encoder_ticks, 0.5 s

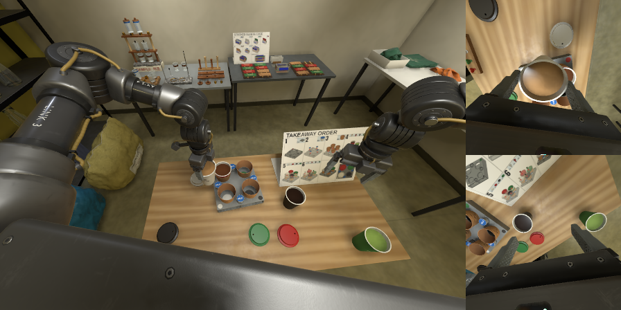R joints 112 48 -118 121 -73 6 -7, 450 -330 311, 0 0 -100, -21 -98 0, 106. L joints 97 25 -113 117 -70 -3 84, 448 177 240, 0 1 -100, 99 -10 0, 89. Torso joints 889. Base. Camera 124 11 777, 60 9 -80, 15 -99 0
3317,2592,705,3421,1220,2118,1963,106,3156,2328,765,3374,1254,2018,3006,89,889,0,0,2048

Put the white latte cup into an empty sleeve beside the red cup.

3315,2592,704,3421,1221,2116,1963,106,3130,2208,800,3367,1236,2007,3367,81,890,0,0,2048
